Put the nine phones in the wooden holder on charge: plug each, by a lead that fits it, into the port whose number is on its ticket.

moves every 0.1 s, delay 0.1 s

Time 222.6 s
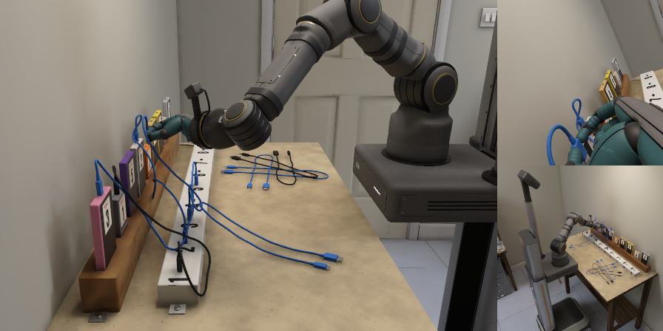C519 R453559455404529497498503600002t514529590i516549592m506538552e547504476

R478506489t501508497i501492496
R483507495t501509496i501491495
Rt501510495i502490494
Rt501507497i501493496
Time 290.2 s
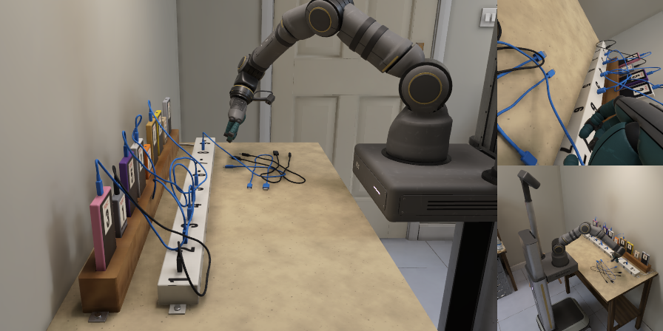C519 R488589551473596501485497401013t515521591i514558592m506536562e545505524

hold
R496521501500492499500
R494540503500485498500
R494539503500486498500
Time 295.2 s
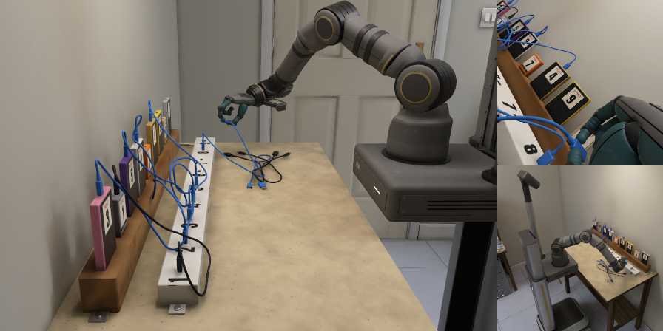C519 R482580572447580472430440460002t514528590i516548592m506538553e552512542

R495477528473530507500t502510495i501491494
R495478528473530507500t501509496i500492495
R495478528472529506500t501507497i500493496
R494478528472529506500t501505498i500495498
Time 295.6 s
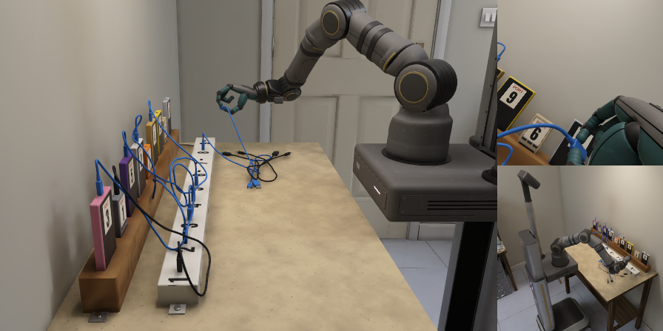C519 R480572581431566470429430507002t514528590i515548592m506538553e557509544

R493479527472529506500
R491479525472528505500t501506497i501494497
R487480522471528505500t502507497i502493496
R481483519470527505500t502508496i502492495
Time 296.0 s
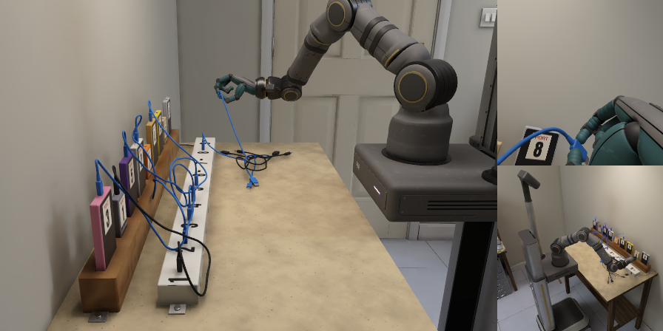C519 R477564590419552475443435551002t514528590i515548592m506538553e560505543

R475487513469527504500t502509496i502491495
R470491508469526504500t502510495i501490494
R466495502468525503500t502511495
R465497499467524503500
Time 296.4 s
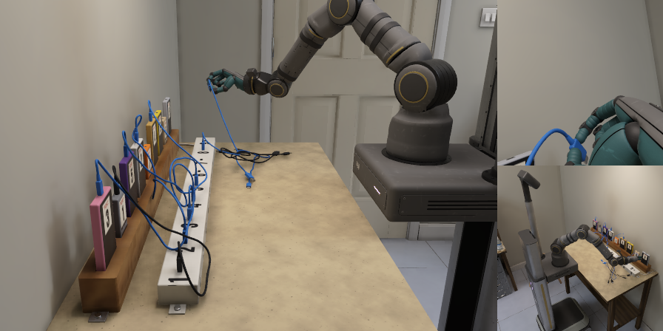C519 R469559595410541485467458584002t515528590i516548592m506538553e559501540

R464500497466523504500
R467503496468521504500
R476504496477514502500
R486502497
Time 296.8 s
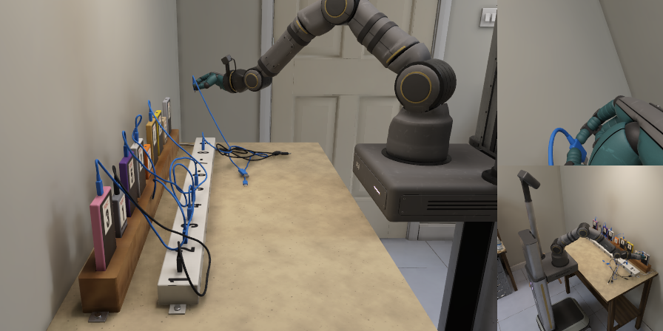C519 R456560595406532495493496600002t515528591i515548592m506538553e554502534

R495500499496503500500t501510495i502492495
Rt501506497i501495497
R499500499t501505498i501496498
hold
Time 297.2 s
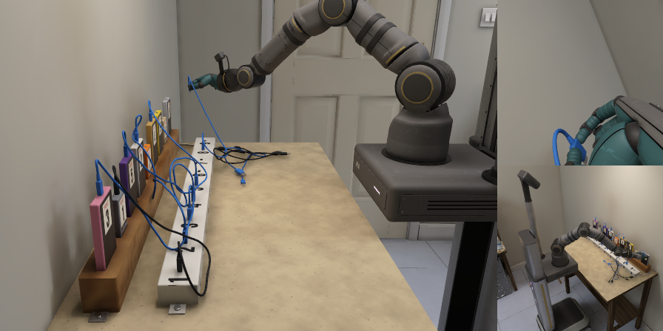C519 R455560595405532496496500600002t515528590i516548592m506538553e553502533

hold
hold
hold
hold
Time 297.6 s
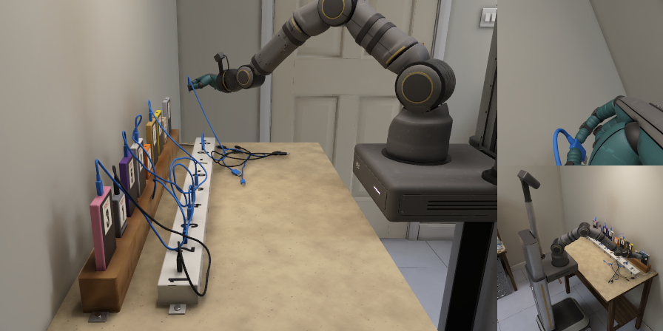C519 R455560594405532496496500600002t515528590i516548592m506538553e553502533

hold
hold
hold
hold
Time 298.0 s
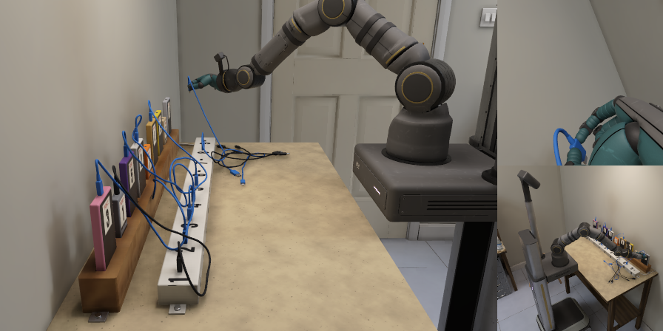C519 R455560594405532496496500600002t515528590i516548592m506538553e553502533

hold
hold
hold
Rt500505498i500495498
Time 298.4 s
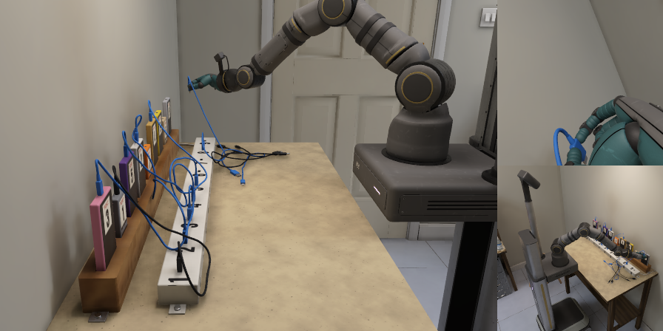C519 R455560594405532496496500600002t515528590i516548592m506538553e553502533

hold
hold
hold
hold
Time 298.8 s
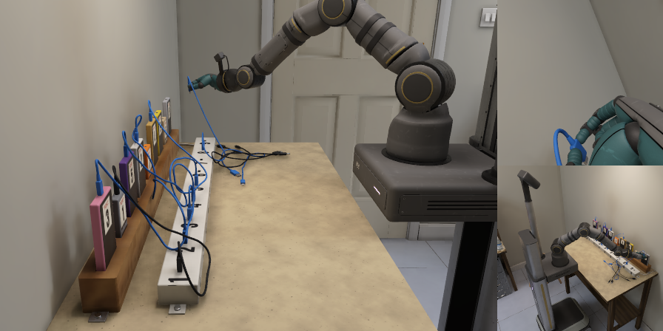C519 R455560594405532496496500600002t514528590i515549592m506538553e553502533

hold
hold
hold
hold
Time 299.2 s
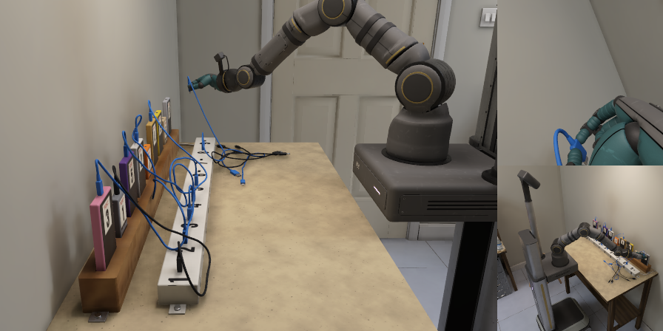C519 R455560594405532496496500600002t514528590i515549592m506538553e553502533

hold
R491500495498502502500
R482500489497504503500
R475501485497506505500
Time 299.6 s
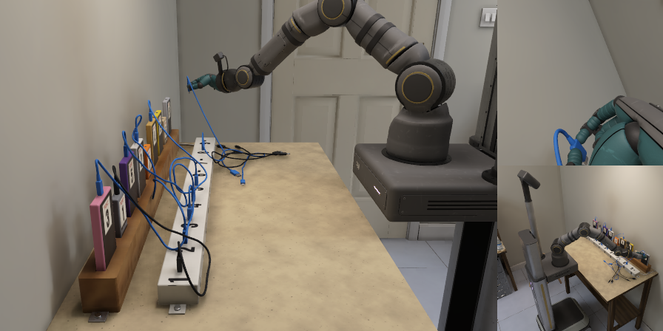C519 R453560593405531497498501600002t514528590i515549592m506538553e552503532

R472501483497506505500
R472501483497507505500
R473500484496506505500
R477503488
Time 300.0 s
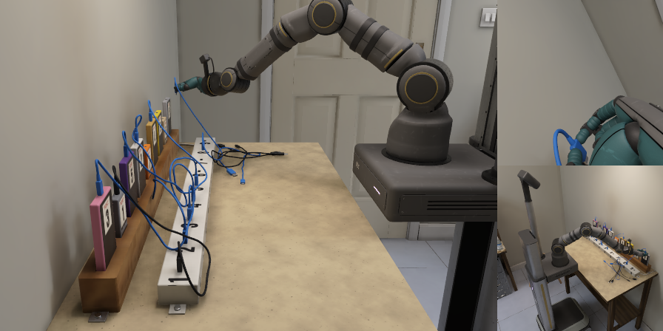C519 R445560589403526502504505600002t514528590i515549592m506538553e547506528

R483505493
R490505497500501501500
hold
hold
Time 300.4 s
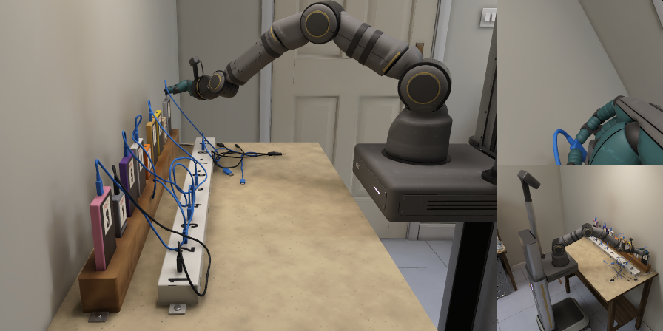C519 R439562586403524504506507600002t514528590i515549592m506538553e542510525

hold
hold
hold
hold
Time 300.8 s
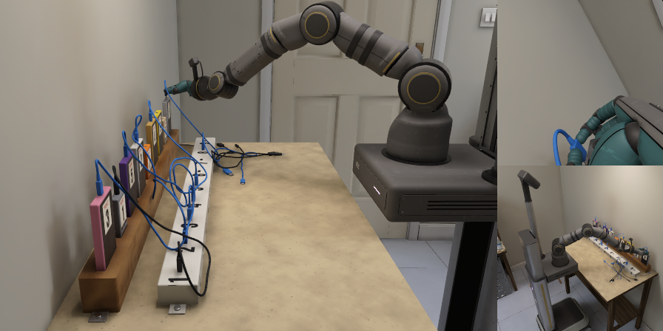C519 R439562586403523505506506600002t514528590i515549592m506538553e542511525

hold
hold
hold
hold
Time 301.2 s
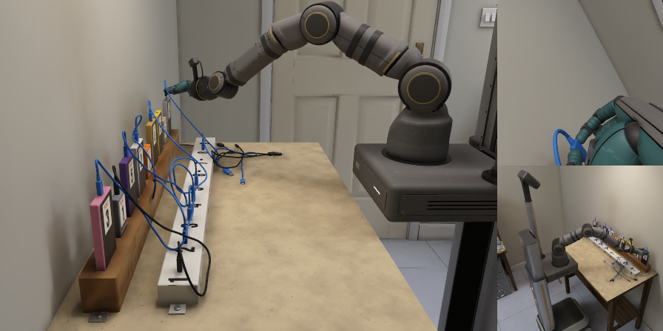C519 R439562586403523505506506600002t514528590i515549592m506538553e542511525

hold
hold
hold
hold
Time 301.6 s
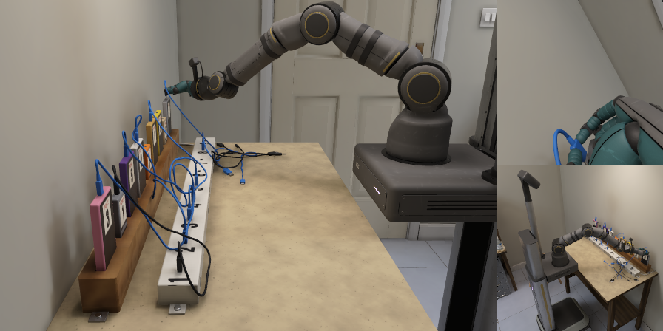C519 R439562586403523505506506600002t514528590i515549592m506538553e542511525

hold
hold
hold
R500500500499500500500
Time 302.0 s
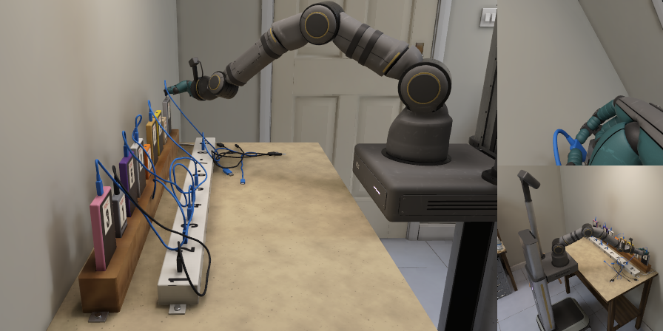C519 R439562586403523505506506600002t514528590i515549592m506538553e542511525

R500501500
R500502500
R500503500
R500503500
R500503500
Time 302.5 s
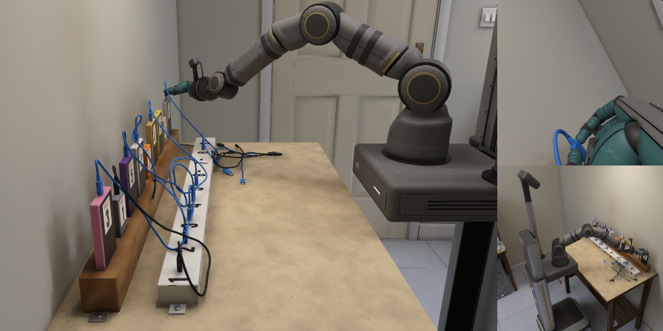C519 R439562586403523504506507600002t514528590i515549592m506538553e542511525

hold
R500502500
Rt501507497i501493496
Rt501508497i501492496
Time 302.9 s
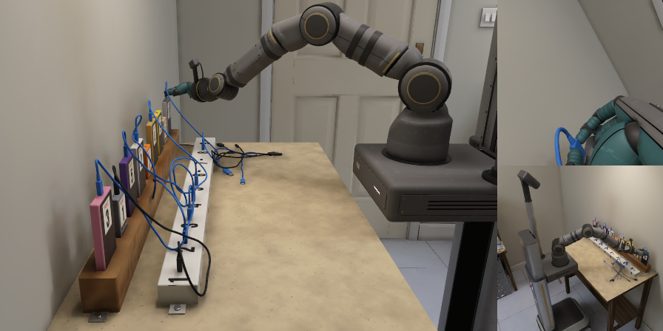C519 R439563586403523505506507600002t514528590i515549592m506538553e542512525

Rt501509496i502491495
Rt501510495i502490494
R499501500500500499500t502516491i503485490
R499501500502500496500t503522486i504480485
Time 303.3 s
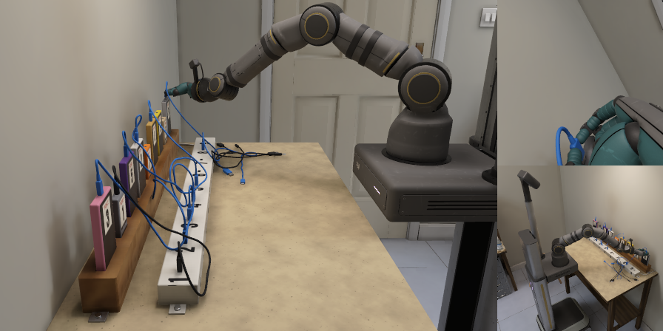C519 R439563586403523505506507600002t514528590i515548592m506538553e542512525

R498501499504500494500i505479484
R498501499505500493500
R498501499504500494500t503523485
R499502499503500496500
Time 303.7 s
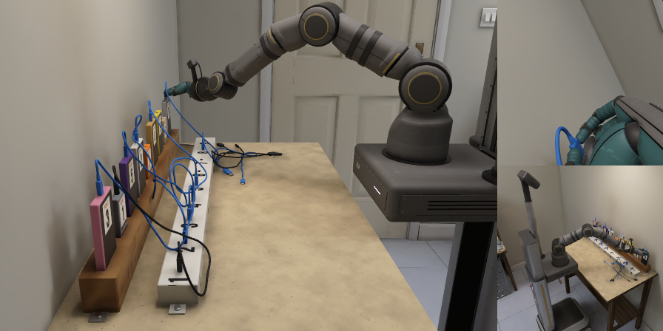C519 R439563586404528505507503600002t515528591i516548592m506538553e541512524

R499503500
hold
hold
R499503500500499500500
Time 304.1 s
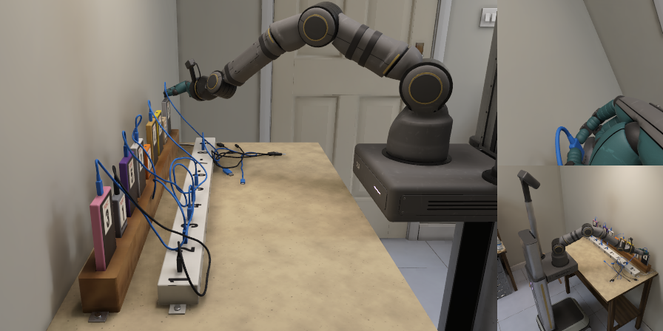C519 R439563586405531506507500600002t515529591i516548592m506538553e541512523

R499504500
R499504501500498500500
R499505501
hold
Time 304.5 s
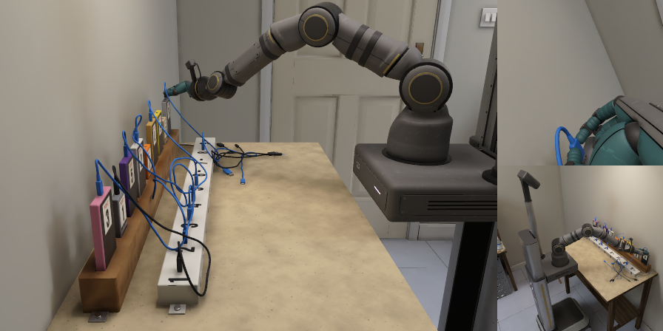C519 R439563586405531505505500600002t515529591i516548592m506538553e541512523

R499506501
R499506500501499499500
R499507500
hold
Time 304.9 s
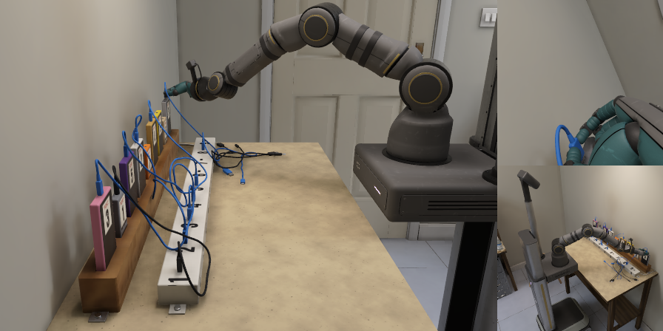C519 R439564586405531505504499600002t515529591i516548592m506538553e541512524

R499507500501500500500
R499507500
R499508500501500500500
hold
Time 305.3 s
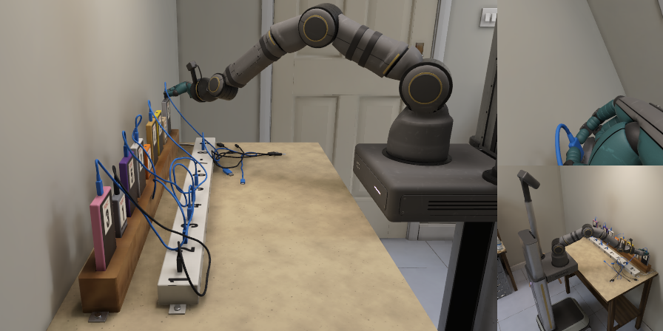C519 R439564586405530505504498600002t516529591i516548592m506538553e541512524

R499509500
R498509500500500499500
hold
R498509499
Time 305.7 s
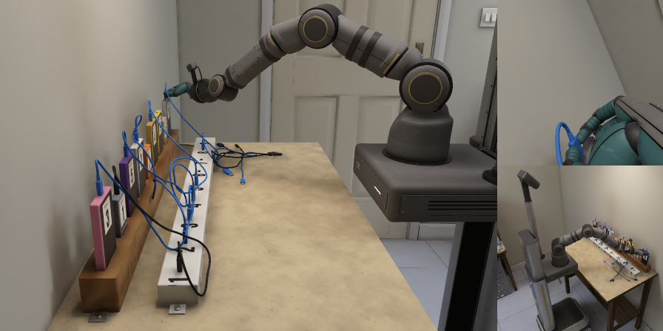C519 R439564586405530505504497600002t517529591i516548592m506538553e541513524

R499510499
hold
R499511500
hold
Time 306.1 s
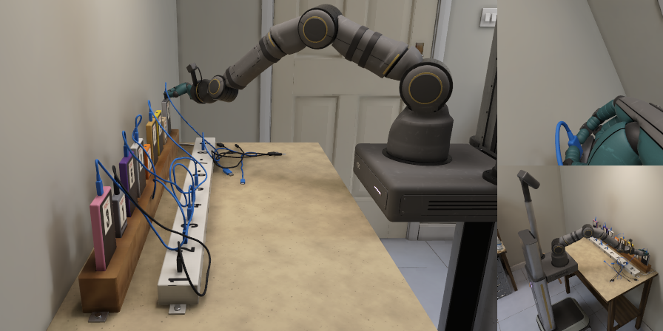C519 R439565586405530505504496600002t517529591i516548592m506538553e540513524

hold
hold
hold
hold
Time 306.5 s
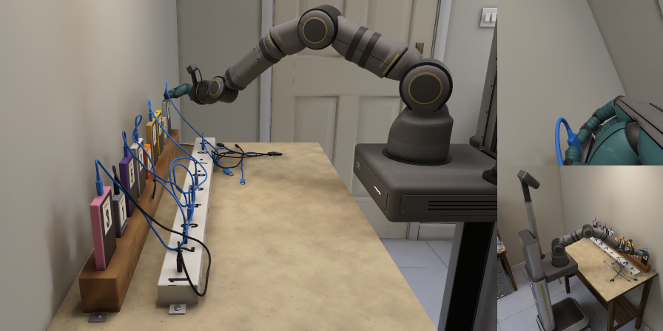C519 R439565586405530505504496600002t517529591i516548592m506538553e540513524

hold
hold
hold
hold
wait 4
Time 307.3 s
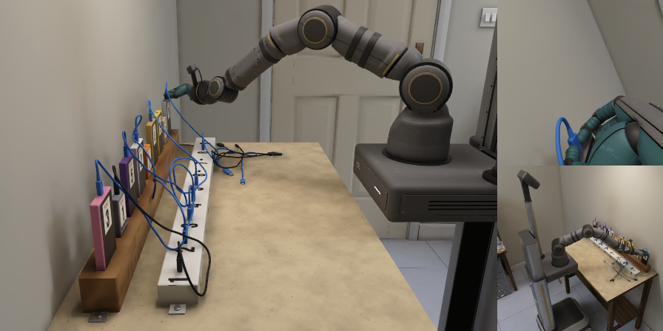C519 R439565586405530505504496600001t517529591i516548592m506538553e540513524

hold
hold
hold
hold
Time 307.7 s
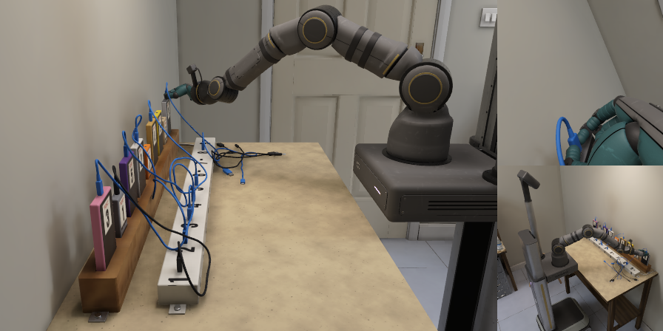C519 R439565586405530505504496600001t517530590i516548592m506538553e540513524

hold
hold
hold
hold
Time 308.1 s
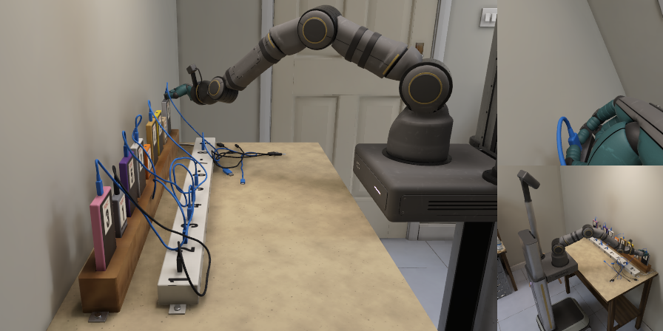C519 R439565586405530505504496600001t517530590i516548592m506538553e540513524

hold
R498506500500498496500
R497505500502496494500
R497505500503494491500
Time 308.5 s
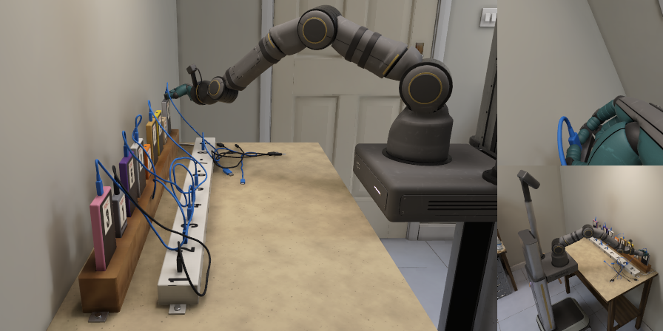C519 R439566586405531505504496600000t517530590i516548591m506538553e540513524

R497506500503494491500
R497506500502495493500
hold
hold
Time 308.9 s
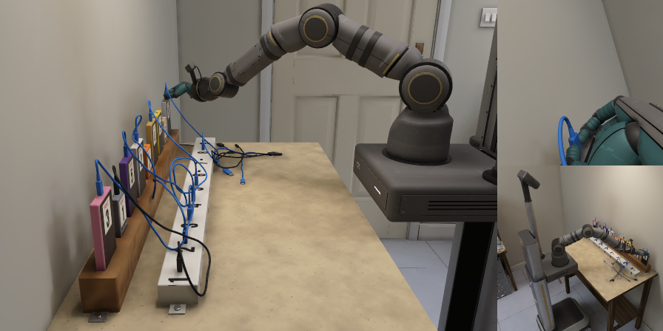C519 R439566586408539500497493600001t517530590i515548591m506538553e541512525

hold
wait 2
R498507499500500499500
R498508499501500499500
hold
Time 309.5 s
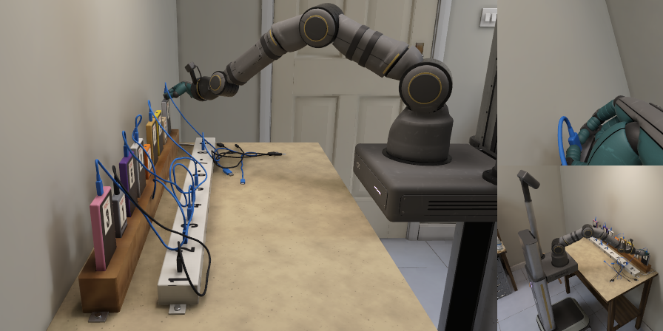C519 R439566586408540500496492600001t517530590i515548592m506538553e541512525

R498509500501500500500
hold
R497510500
R497510500500500499500
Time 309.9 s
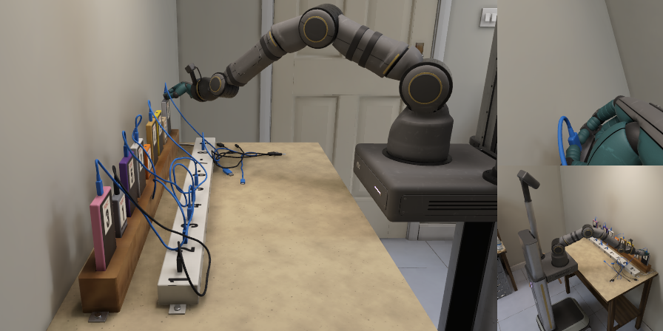C519 R439566586408540500496490599001t517530590i515548592m506538553e541513525

hold
R498508500
hold
R498509500
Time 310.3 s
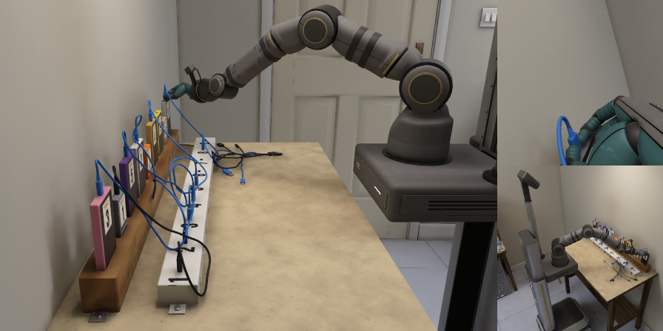C519 R439566586408540501496490599001t518530590i515548592m506538553e541513525

hold
R498510500
hold
hold
